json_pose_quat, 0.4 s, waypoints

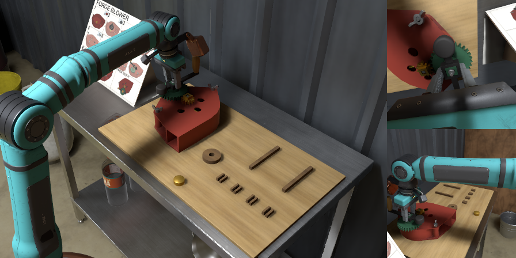R 672 241 134, 13 2 -99, -18 98 0, 40. Base. Camera 47 -880 959, 42 66 -63, 84 -54 0
{"arm": {"position": [0.672, 0.241, 0.134], "rotation": [0.065, -0.092, 0.994, 0.006], "gripper": 0.040}, "base": [0.000, 0.000, 0.000]}

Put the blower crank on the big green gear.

{"arm": {"position": [0.672, 0.241, 0.133], "rotation": [0.064, -0.091, 0.994, 0.005], "gripper": 0.052}}
